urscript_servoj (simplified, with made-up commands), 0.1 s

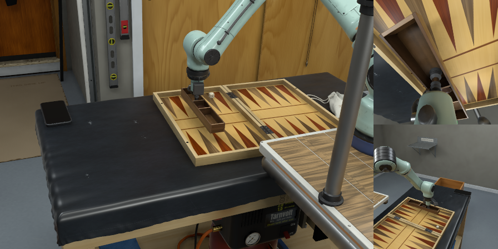R joints -8 53 44 112 -58 40 102, 709 265 49, 0 0 -100, -24 -97 0, 0. Camera -505 781 670, 82 -33 -46, -36 -93 3
servoj([-0.1351, 0.9300, 0.7618, 1.9539, -1.0188, 0.7048, 1.7887])
rq_move(255)

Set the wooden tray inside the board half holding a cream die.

servoj([-0.1461, 0.9442, 0.7428, 1.9524, -1.0342, 0.6881, 1.7993])
